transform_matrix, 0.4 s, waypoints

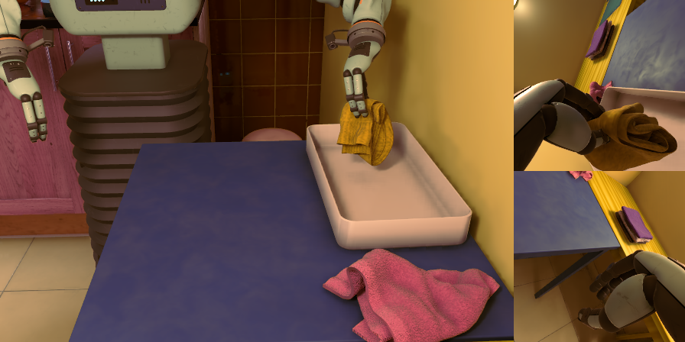R 434 -87 922, 1 0 -100, 86 50 1, 22, tips 13 22 105, 18 57 106, 4 57 105. L 400 456 935, 30 16 -94, -88 43 -20, 6, tips 7 -35 103, 18 -51 105, 4 -55 105. Base. Camera 1234 259 1271, -88 2 -48, 2 100 -1
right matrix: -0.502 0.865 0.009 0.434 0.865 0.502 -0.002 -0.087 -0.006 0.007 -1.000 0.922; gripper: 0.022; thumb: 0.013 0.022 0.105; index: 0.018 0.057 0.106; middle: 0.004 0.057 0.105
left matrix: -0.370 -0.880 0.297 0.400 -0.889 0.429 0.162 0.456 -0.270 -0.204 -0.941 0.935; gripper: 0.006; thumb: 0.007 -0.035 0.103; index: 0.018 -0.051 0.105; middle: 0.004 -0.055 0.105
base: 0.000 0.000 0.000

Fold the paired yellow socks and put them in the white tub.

right matrix: -0.502 0.865 0.009 0.435 0.865 0.502 -0.001 -0.087 -0.006 0.007 -1.000 0.922
left matrix: -0.362 -0.890 0.276 0.380 -0.890 0.418 0.183 0.469 -0.278 -0.180 -0.944 0.873; gripper: 0.000; thumb: 0.018 -0.069 0.081; index: 0.017 -0.026 0.092; middle: 0.004 -0.042 0.099
